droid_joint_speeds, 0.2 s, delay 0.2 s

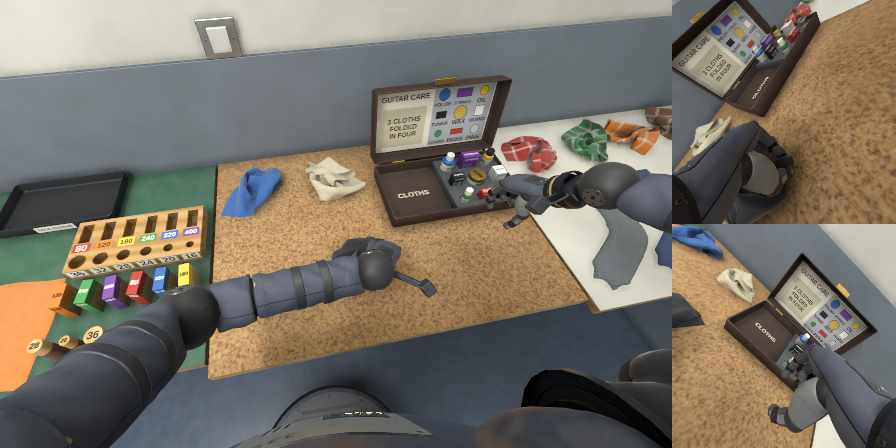R joints 41 88 -65 107 70 -31 16, 470 -435 156, 0 0 -100, 98 21 0, 27, tips 15 18 124, 15 76 125, 6 44 74, -10 40 66, -21 39 59. L joints 42 -2 -87 79 11 -63 60, 428 -179 14, 0 0 -100, -85 53 0, 0, tips 16 -40 122, 17 -54 124, 7 -45 63, -10 -43 56, -22 -42 51. Torso joints 810. Base. Head -8 55. Camera 122 -10 691, 57 -8 -82, -14 -99 0

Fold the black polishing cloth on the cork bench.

[0.00, 0.00, 0.00, 0.00, 0.00, 0.00, 0.00, 0.72, 0.000, 0.000, 0.000, 0.000, 0.000, 0.000, 0.000, 0.000, 0.000, 0.000, 0.000, 0.000, 0.000, 0.000, 0.000, 0.14, 0.09, 0.14, 0.36, 0.17, -0.31, -0.10, 1.00, -0.001, -0.009, -0.002, 0.000, 0.000, 0.000, 0.000, 0.000, 0.000, 0.000, 0.000, 0.000, 0.000, 0.000, 0.000, 0.000, 0.000, 0.000, 0.00, 0.00, 0.00]
